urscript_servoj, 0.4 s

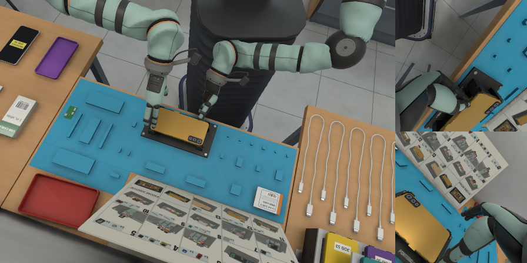R joints 29 73 -59 139 50 -102 131, 344 -280 116, 0 0 -100, 93 -38 0, 81, tips 13 -10 103, 18 89 104, 3 90 105. L joints 60 0 -106 88 21 -81 -50, 339 -162 34, 86 -51 -6, 9 4 99, 0, tips 13 -35 104, 15 -44 105, 5 -37 54. Torso joints 307. Base. Camera 647 -244 724, -36 10 -93, 7 99 8
servoj([0.5140, 1.2766, -1.0249, 2.4326, 0.8703, -1.7878, 2.2875]) # right
rq_move(0) # right
set_thumb([0.013, -0.010, 0.103]) # right
set_index([0.018, 0.089, 0.104]) # right
set_middle([0.003, 0.090, 0.105]) # right
servoj([1.0464, 0.0002, -1.8463, 1.5346, 0.3615, -1.4175, -0.8812]) # left
rq_move(255) # left
set_thumb([0.013, -0.035, 0.104]) # left
set_index([0.015, -0.044, 0.105]) # left
set_middle([0.005, -0.037, 0.054]) # left
set_torso([0.307])
set_base([0.000, 0.000, 0.0000])

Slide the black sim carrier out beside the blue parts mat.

servoj([0.5131, 1.2768, -1.0250, 2.4348, 0.8698, -1.7895, 2.2893]) # right
servoj([1.0359, 0.0039, -1.8487, 1.5504, 0.3579, -1.4384, -0.8745]) # left
set_thumb([0.014, -0.041, 0.102]) # left
set_index([0.016, -0.036, 0.102]) # left
set_middle([0.005, -0.037, 0.053]) # left
set_base([0.000, 0.000, 0.0005])
